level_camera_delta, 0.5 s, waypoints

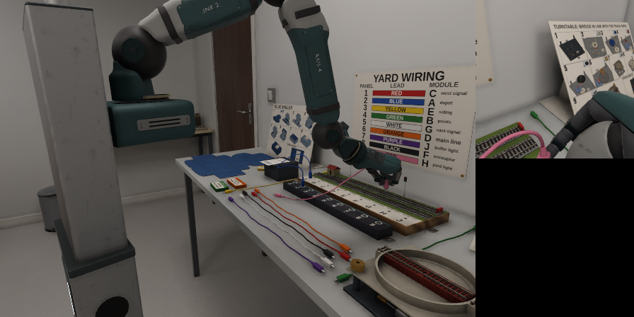R 393 274 768, 38 78 49, 83 -5 -56, 1, tips 15 35 124, 16 59 125, 7 44 64. Base. Camera 417, -1 24 97, 100 4 0

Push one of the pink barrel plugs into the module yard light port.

R538569545507499501499t501507498i501494498m500501501 B500500500
